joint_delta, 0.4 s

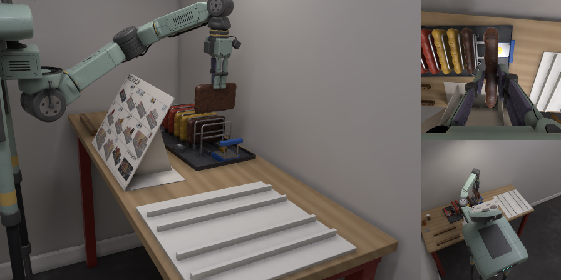R joints -19 119 80 64 67 111 -57, 766 -168 258, 0 0 -100, 11 -99 0, 25. Torso joints 613. Base. Camera 182 -1309 505, 42 84 -34, 90 -43 5

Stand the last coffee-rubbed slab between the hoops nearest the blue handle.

R501502500499500501500492 B509522500
